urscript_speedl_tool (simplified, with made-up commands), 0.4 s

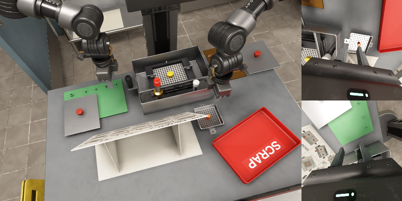R -224 709 518, 0 100 1, 1 -1 100, 48. L 186 745 447, -1 100 1, 15 1 -99, 32. Base. Camera 865, -8 86 50, 100 9 0

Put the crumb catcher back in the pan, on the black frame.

right: speedl(in_tool([0.198, -0.090, 0.061, 0.01, -0.01, -0.27]), a=5)
right: rq_move(144)
left: speedl(in_tool([-0.046, 0.085, 0.138, 0.00, -0.01, -0.13]), a=5)
left: rq_move(181)
set_base([0.000, 0.000, 0.000])
